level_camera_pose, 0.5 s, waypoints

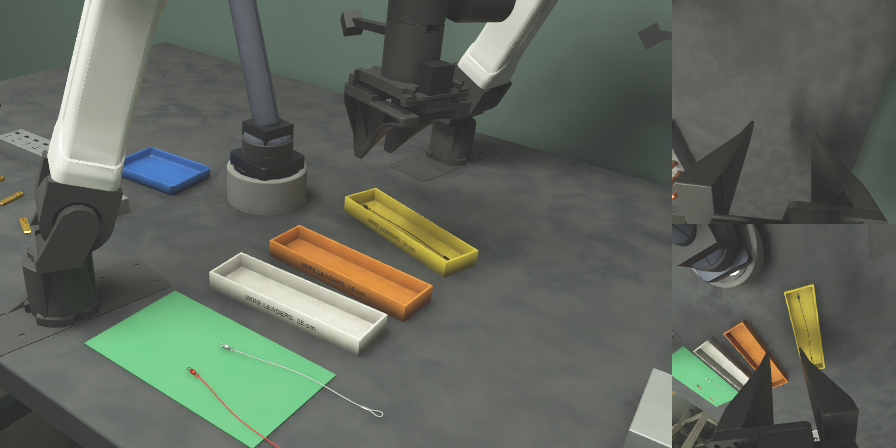R 61 306 742, -1 100 -3, 83 3 55, 38. L 425 297 744, -4 100 -3, 73 5 69, 75. Camera 421, 3 48 88, 100 -6 0
R515576436499600497583503555038 L606574436496600497573505569075

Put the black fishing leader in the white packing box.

R517587446499600496584503554035
